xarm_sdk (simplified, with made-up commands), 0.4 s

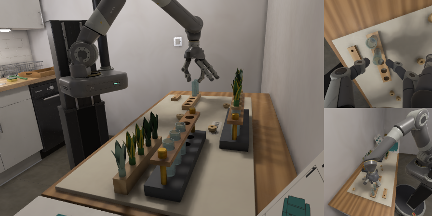R 276 523 139, 0 0 -100, 98 18 0, 44, tips 0 -35 176, 30 125 157, 0 32 178, -30 125 157. Camera 1143 -422 380, -74 60 -30, 64 77 -5
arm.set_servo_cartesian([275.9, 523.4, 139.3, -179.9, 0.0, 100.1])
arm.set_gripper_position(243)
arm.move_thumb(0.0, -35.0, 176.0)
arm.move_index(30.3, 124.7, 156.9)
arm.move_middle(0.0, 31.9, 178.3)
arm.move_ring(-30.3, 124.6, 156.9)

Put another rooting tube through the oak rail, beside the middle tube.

arm.set_servo_cartesian([275.5, 523.2, 127.0, -179.9, 0.0, 100.1])
arm.set_gripper_position(153)
arm.move_thumb(0.0, -27.2, 176.0)
arm.move_index(30.3, 124.0, 156.8)
arm.move_middle(0.0, 22.3, 178.3)
arm.move_ring(-30.3, 124.7, 156.8)
